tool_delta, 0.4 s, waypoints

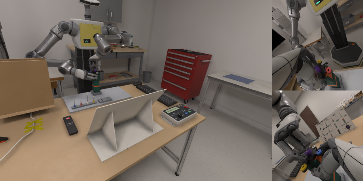R -305 377 1050, 76 31 57, 60 0 -80, 39, tips 14 22 134, 26 77 135, 7 77 135, -11 47 60. L -301 333 1056, -1 100 0, 87 1 -49, 11, tips 17 -32 122, 18 -70 123, 7 -49 68, -11 -47 60. Base. Camera 557, 4 42 91, 100 -10 0

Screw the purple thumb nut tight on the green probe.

R500500500500500500485t501531491i498483496m498485495r500500500 L498500500499500450501t500501500i500499500m500500500r500501500 B500500500
